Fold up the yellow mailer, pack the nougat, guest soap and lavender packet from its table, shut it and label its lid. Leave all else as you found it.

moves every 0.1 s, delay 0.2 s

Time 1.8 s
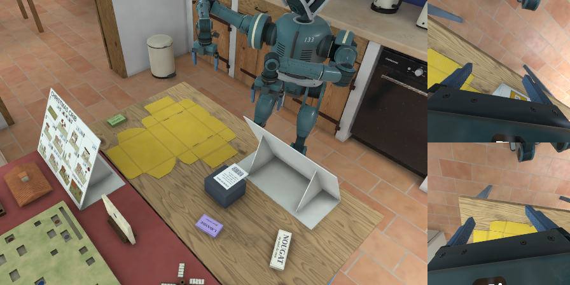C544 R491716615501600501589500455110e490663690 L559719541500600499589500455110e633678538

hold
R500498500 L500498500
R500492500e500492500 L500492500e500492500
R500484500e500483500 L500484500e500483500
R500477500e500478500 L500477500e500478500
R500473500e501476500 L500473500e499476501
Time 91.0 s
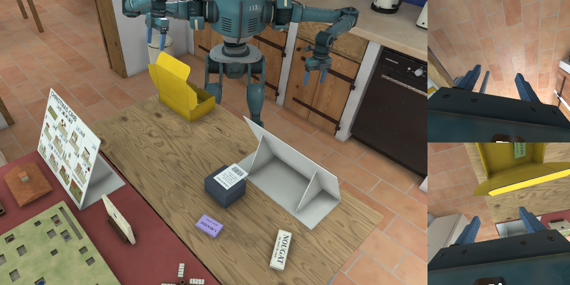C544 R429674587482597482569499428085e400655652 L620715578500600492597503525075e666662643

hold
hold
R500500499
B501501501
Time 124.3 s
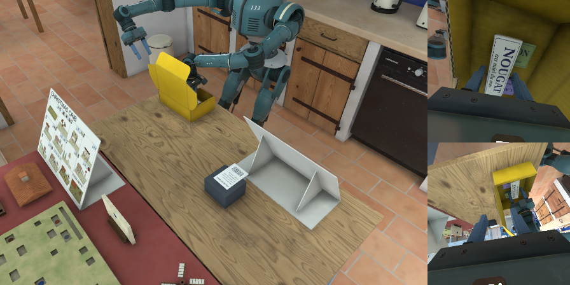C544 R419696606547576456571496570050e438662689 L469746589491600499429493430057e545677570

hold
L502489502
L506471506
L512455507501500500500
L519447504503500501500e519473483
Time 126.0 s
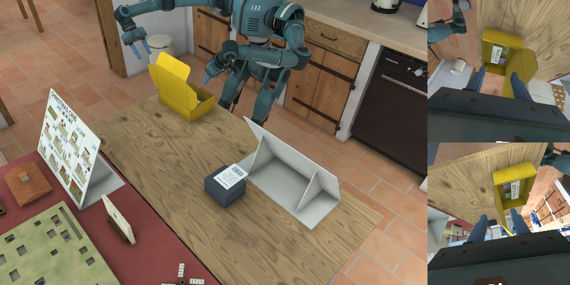C544 R419696606547577456571496570050e438661689 L493696552462583541429502430051e585666552

L480499466505500504500
L487500478503499503500
L494501492
hold
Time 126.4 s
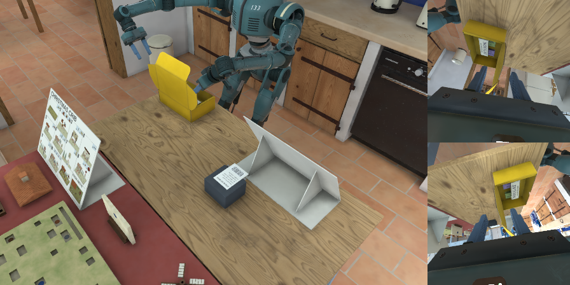C544 R418696606547577456571496570050e438661689 L485695538457576548429504430050e569665555

hold
R505508494500500500475 L494508505500500499475
R510515488 L489515510
R513519486 L486519513
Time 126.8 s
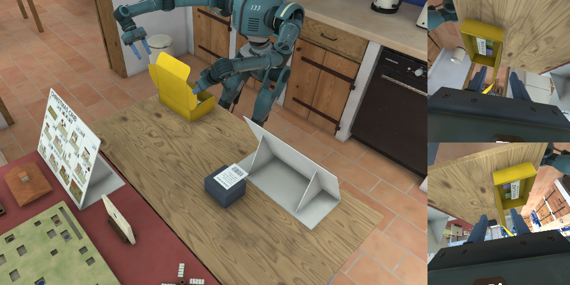C544 R419697605547577456571497570046e438662689 L484696538457576548429503430047e568665555

R513518486 L486519514
R513518486500500499500 L487518514
R511516487501500499475 L488516511500500499475
R506510492 L492510507
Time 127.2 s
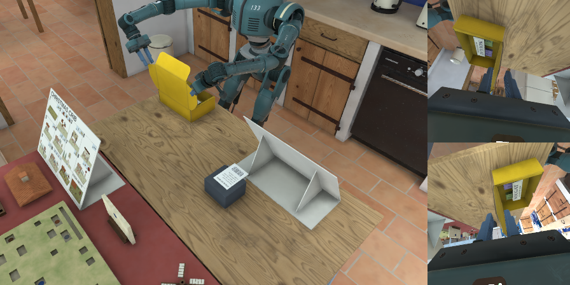C544 R424704600547577456571496570025e439665688 L478703543457576548429504430025e566669556

hold
R500501501
hold
hold
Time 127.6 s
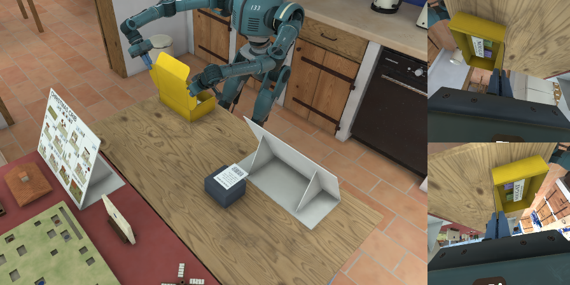C544 R427708597548577457571495570002e440667685 L476707546458577548429504430002e564671557

R501500501500501500500 L501500500500498500500
R503500502499510501500 L502500502499489501500
R505500504498519502500e490496541 L504500505498480501500e542503487
R508500506498526503500 L506501508497474502500e549500487
R509500506498530503500 L507502510497470502500
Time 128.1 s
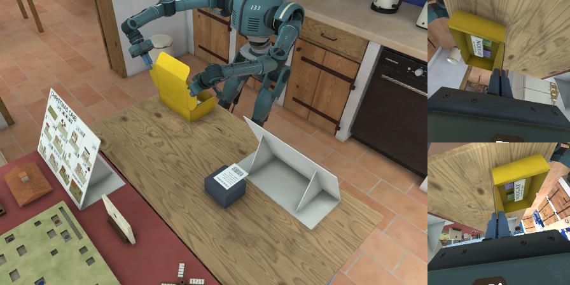C544 R427708597544577454575496566002e438667689 L476707546454577544433504425002e569672556

R510500505497531503500 L506502511498469502500
R510501504497530502500 L506503510498470503500
R511501504496529502500 L505503510498471503500
R511502504496527501500 L504504510498473503500e511504500
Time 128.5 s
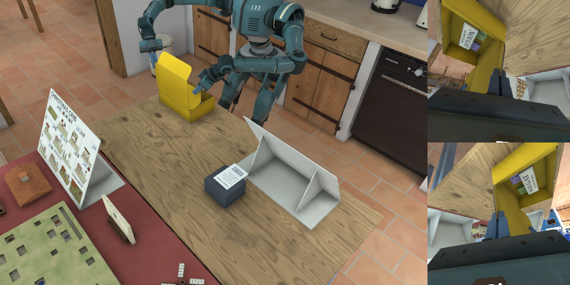C544 R432708600514576436597503524002e435662711 L479707551436575514476497403002e591670551

R511502503495525501500e500507505 L504505510498474504500
R511504503493526502500e500522501 L504506511497474506500e501506500
R512505503491527503500e500524495 L504507512497473507500e492514502
R512505503490528503500 L503508512497472509500
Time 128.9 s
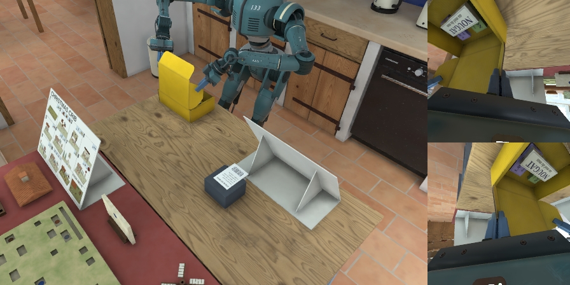C544 R437709602484570430598507484002e435664714 L481707556430569484516494401002e594672551

R512506502489529502500 L503509512497471510500
R512506502487529501500 L503510512498471511500
R512507502486529501500 L503510511498471512500
R512511505483523505500e508528471 L506514511494477515500
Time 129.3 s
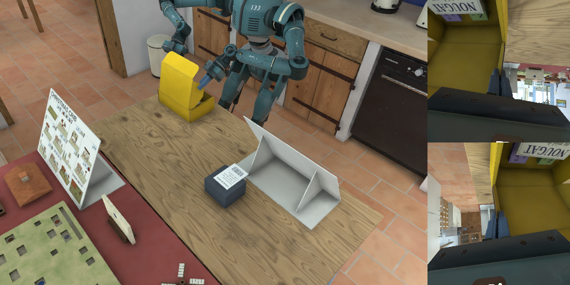C544 R442711603455559432586506449002e436672709 L482709561431558456551495414002e589680553

R513516509481513512500e509530484 L510519512488486518500e489530513
R512518512482505516500e509530496 L513522511484494517500e501527511
R510518511485500516500e509526501 L512522508483499514500e506523509
R507518510487498517500e508522503 L511523505483501512500e507519509
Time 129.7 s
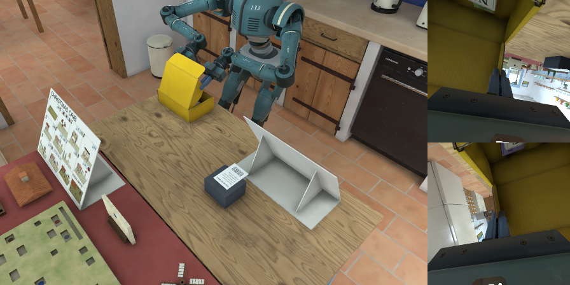C544 R448716606429531437565495424002e440688697 L485714568436530430575506434002e580696559

R506519509488497517500e508520501 L510523504484501511500e505518509
R505514507492498511500 L508518503489500507500
R502506503497499504500 L504510500495499501500
hold
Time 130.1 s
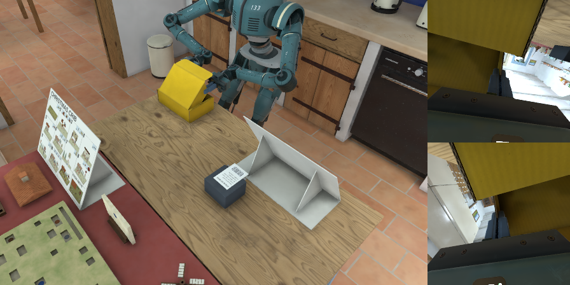C544 R452724610428500431569497428002e443696698 L489722571430499429571504430002e583703562

hold
R499500500500500499522
hold
hold
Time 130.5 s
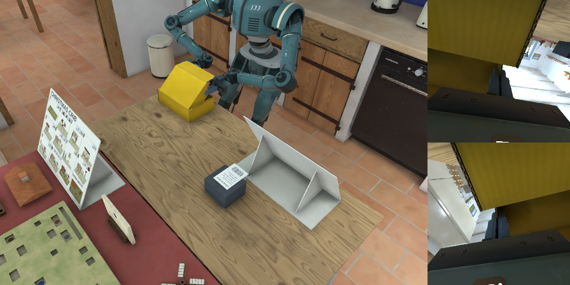C544 R452725610428498431569497428004e443696698 L489723571429497429571503429002e583703563

R500500499501500500500 L501504497501498498500
hold
R501500500
R504499504
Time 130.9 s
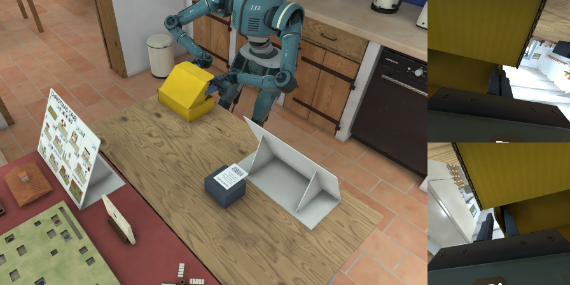C544 R452724610428498431569497428024e443696698 L489723571429496429571504429002e583703563

R509495514499497502500
R509489522499492505500
R497481525503487508500
R480478522509485509500e484453553
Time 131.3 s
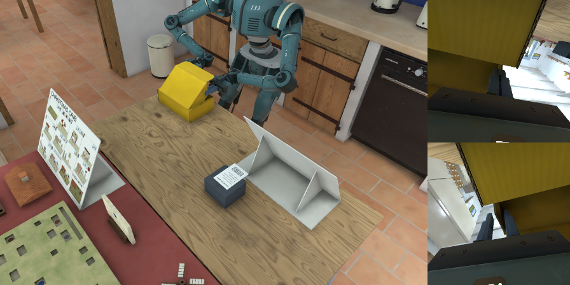C544 R454723613429497430570498429024e443696700 L489723571429496429571504429002e583703563

R462483511516488506500e489447552
R452487499524493504521e495449542
R456485489530494505500e498451524
R473480482532492505500e498450504 Le499501501
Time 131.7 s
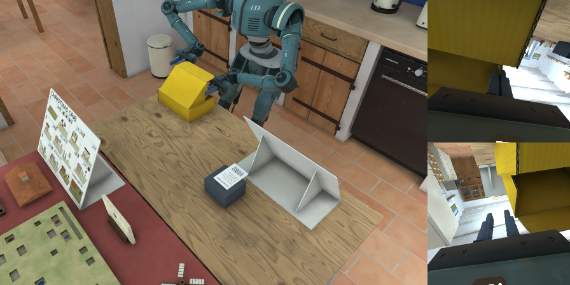C544 R446716621444501417582514444024e438679720 L489723571429496429571504429002e583703563

R499475474532491506500e497447481
R521473468531490507500e500440458
R533473467531489507500
R537474468531490507500
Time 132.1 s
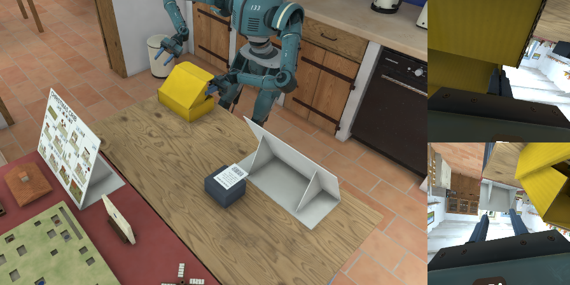C544 R436706612453537420585545471045e437651717 L489723571429496429571504429002e583703563

R542480469531489507500e524446441
R547489471529488507500
R553499475527487506500
R555507479524487505500
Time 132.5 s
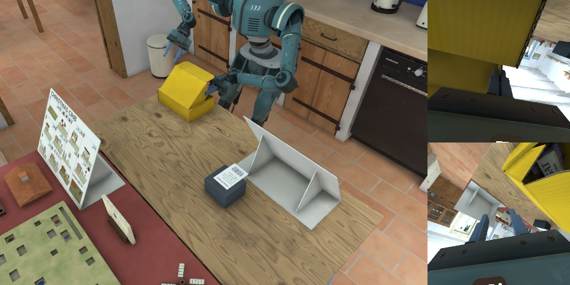C544 R453696599459565436580560509045e447627692 L489723571430497429571503429002e583703563

R556512481523487504500
R553514483521487504500e535496451
R545515486518489503500
R534516490514492503500
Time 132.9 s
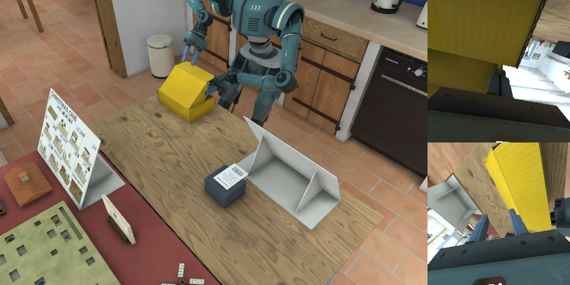C544 R476699590463581455569556545045e462621669 L489723571430496429571504429002e583703563

R517519495507496501500
R505519498502498500500
R500512500
hold
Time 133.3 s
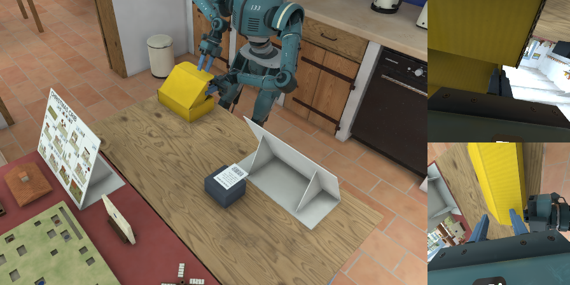C544 R488706587464587465562550560045e468625660 L489723571429496429571503429002e583703563

hold
hold
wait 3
R499501499
hold
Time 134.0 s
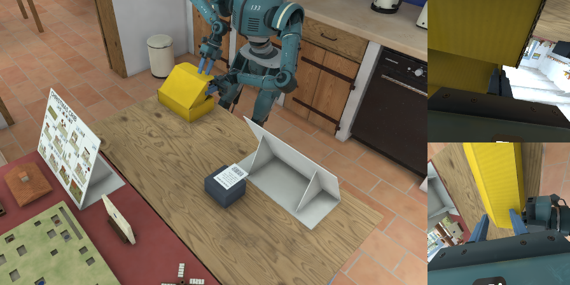C544 R488708587464587465562550561045e468626659 L489723571430496429571503429002e583703563

hold
L501504498501498498522
hold
hold
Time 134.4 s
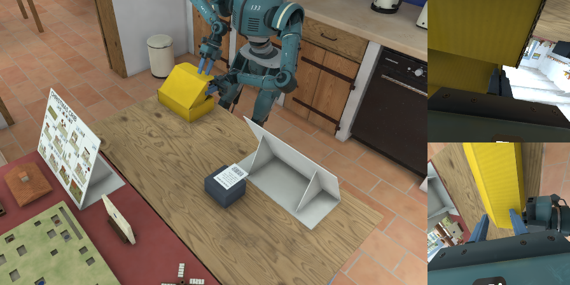C544 R488708587464587465562550561045e468626659 L489723571430496429571504430004e583703563

hold
hold
hold
L501500500
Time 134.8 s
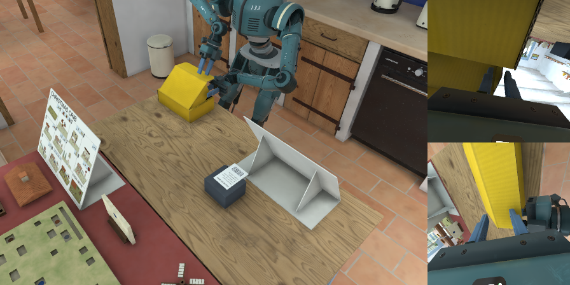C544 R488708587464587465562550561045e468626659 L490724571431498428572503431024e583703563

L510497505501503502500
L522493511503507506500
L527494502508509505500e534485489
L523500482515508499500e542471484
L515509462521503489500e540464485
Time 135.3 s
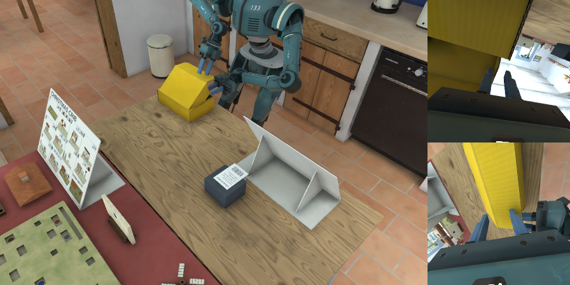C544 R488708587464587465562550561045e468626659 L497722573425498434565511425024e592700560

L508518450524498481500e530462487
L499519450524497478476e514463489
L490514456523499478500
L484509462522501480500
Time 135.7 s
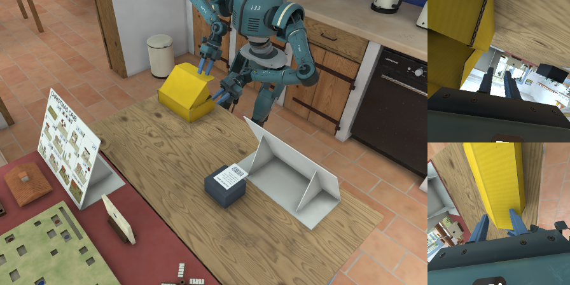C544 R488708587464587465562550561045e468626659 L501728554429537440569519430019e604685555

L476504470520503482500
L470499476519505483500
L466497481520507484500e461484498
L463500489522508486500e457500503
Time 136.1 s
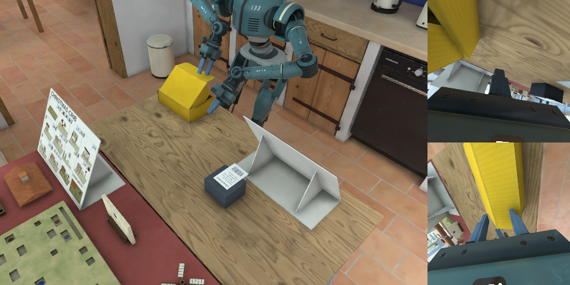C544 R488708587464587465562550561045e468626659 L491730540442570459571520432000e595673552

L461504498524509489500
L460511512528511496500
L458517526532511505500
L462521532532509510500
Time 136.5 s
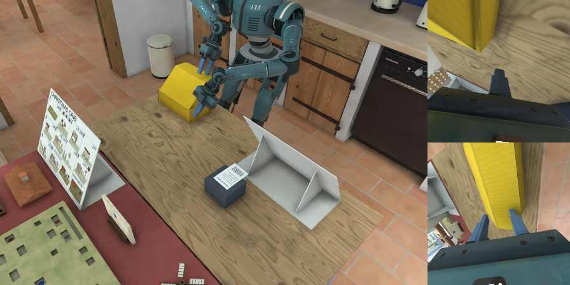C544 R488708587464587465562550561045e468625659 L473731539450586495565534432000e575675554

L467520532529508510500
L475516529523507508500
L486512526513504504500
L496508518504501501500
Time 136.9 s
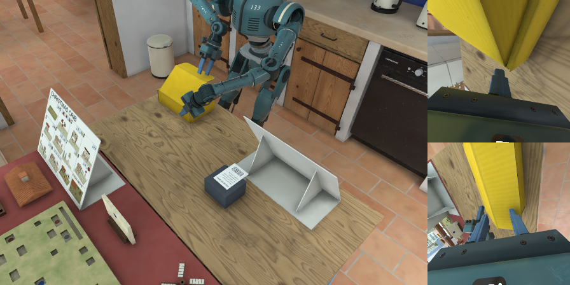C544 R488708587464587465562550561045e468625659 L460738551442574534552566445000e562685561

L500504509
hold
hold
R499510499
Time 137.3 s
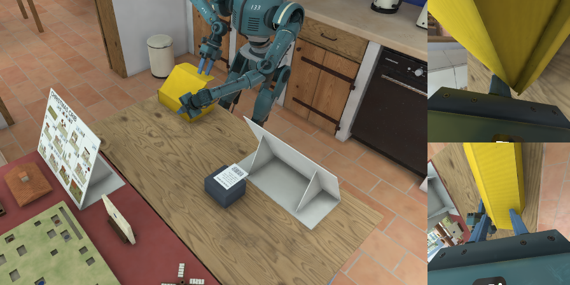C544 R488708587464587465562550561045e468626659 L458741557441570541549571449000e558690565

R498519498
R496523496
R493521494
R490519490e501512493
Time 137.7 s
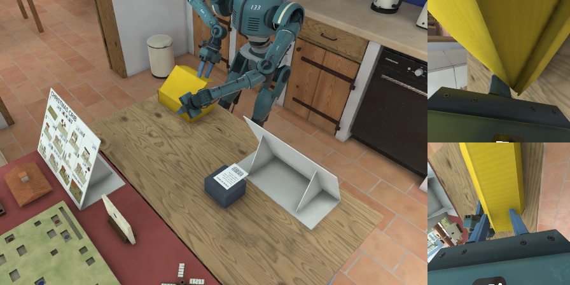C544 R487714586465587465562550561045e467629657 L458741557441570541549571449000e558690565

R488518489
R489518490
R492519493
R497520497
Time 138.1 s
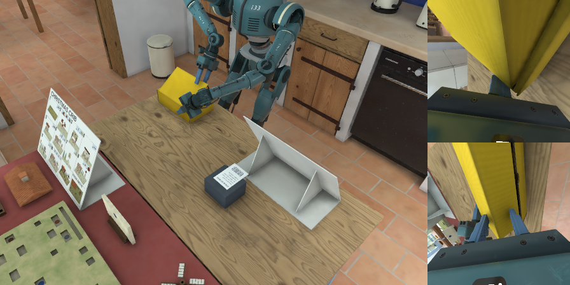C544 R484721583465587466562549561046e467633655 L458741557441570541549571449000e558690565

R501518500
R501512501
hold
hold
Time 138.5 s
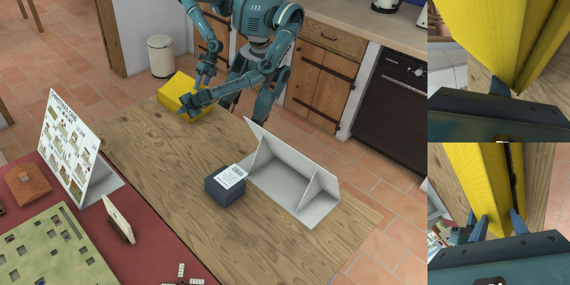C544 R483728582464587465562550561047e467638652 L458741557442570541549571449000e558690565

hold
R502500503505500495514
R506498507509500490529
R508496509511500488500
